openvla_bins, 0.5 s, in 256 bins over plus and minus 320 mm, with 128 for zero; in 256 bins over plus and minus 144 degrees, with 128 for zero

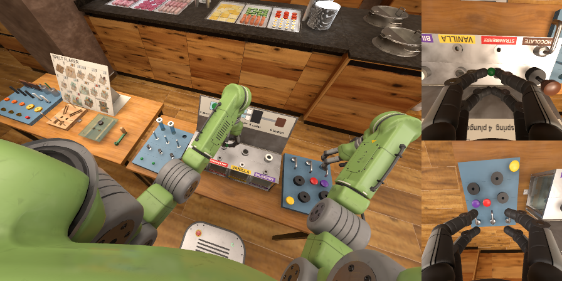R 495 103 641, 0 54 84, -95 -27 18, 46, tips 18 -31 147, 18 31 146, -18 31 146, -18 -31 146. L 77 2 721, -1 55 84, -95 -28 16, 10, tips 18 12 146, 18 -15 146, -18 -6 143, -18 6 143. Base. Camera 830, 0 -55 -84

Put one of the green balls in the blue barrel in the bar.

128 128 128 128 128 128 94 128 128 128 128 128 128 128 128 128 128 128 128 182 140 132 128 128 128 0 128 128 128 128 128 128 128 128 128 128 128 128 128 128 128
